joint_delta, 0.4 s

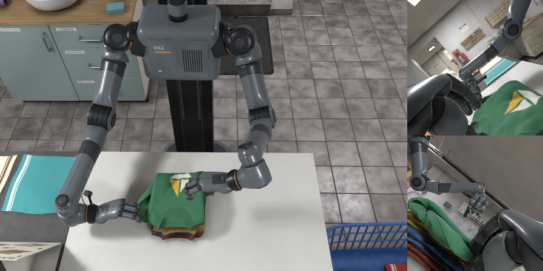R joints 45 16 12 43 96 -101 -91, 616 -115 75, -4 78 -62, -3 62 78, 0, tips 15 32 124, 24 45 115, 6 43 111, -13 56 121. L joints 32 21 -1 96 83 -95 -52, 573 96 168, 1 -41 -91, -2 91 -41, 40, tips 17 -19 123, 26 -75 125, 6 -75 125, -15 -75 121. Torso joints 718. Base. Camera 1189 177 1284, -60 -6 -80, -6 100 -3

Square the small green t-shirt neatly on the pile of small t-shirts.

R500500500499500500500500t502511497i500494496m500498498r500500500 L548500441501446501551501t500500500i500500500m500500500r500500500 B500500500
